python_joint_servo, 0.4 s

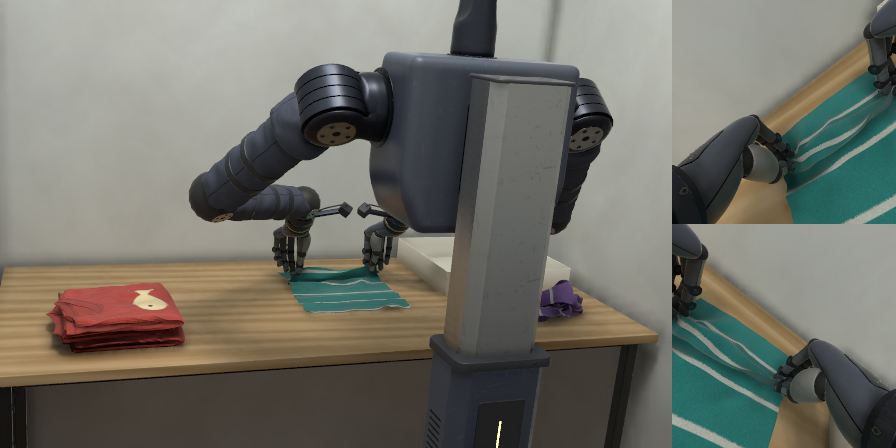R joints 41 24 -62 82 15 -58 56, 611 -89 36, 7 6 -100, 100 6 7, 0, tips 16 40 125, 22 53 126, 3 51 125, -13 47 122, -27 49 109. L joints 48 27 -73 83 18 -55 64, 614 97 38, 8 -5 -100, -100 6 -8, 0, tips 15 -37 125, 22 -51 126, 4 -51 126, -12 -47 122, -28 -49 109. Torso joints 760. Base. Camera -1134 630 610, 91 -32 -24, -32 -95 7
right.servo_j([0.713, 0.417, -1.084, 1.440, 0.262, -1.005, 0.985])
right.gripper.move(0.000)
right.move_thumb(0.016, 0.040, 0.125)
right.move_index(0.022, 0.053, 0.126)
right.move_middle(0.003, 0.051, 0.125)
right.move_ring(-0.013, 0.047, 0.122)
right.move_little(-0.027, 0.049, 0.109)
left.servo_j([0.836, 0.479, -1.276, 1.444, 0.321, -0.960, 1.121])
left.gripper.move(0.000)
left.move_thumb(0.015, -0.037, 0.125)
left.move_index(0.022, -0.051, 0.126)
left.move_middle(0.004, -0.051, 0.126)
left.move_ring(-0.012, -0.047, 0.122)
left.move_little(-0.028, -0.049, 0.109)
torso.move(0.760)
base.move(0.000, 0.000, 0.000)

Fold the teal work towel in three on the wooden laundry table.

right.servo_j([0.651, 0.490, -1.087, 1.648, 0.107, -1.050, 1.091])
right.move_thumb(0.016, 0.057, 0.119)
right.move_index(0.020, 0.043, 0.123)
right.move_middle(0.004, 0.047, 0.123)
right.move_ring(-0.013, 0.046, 0.122)
right.move_little(-0.028, 0.049, 0.109)
left.servo_j([0.770, 0.570, -1.263, 1.672, 0.131, -1.032, 1.248])
left.move_thumb(0.016, -0.054, 0.119)
left.move_index(0.021, -0.042, 0.122)
left.move_middle(0.005, -0.045, 0.123)
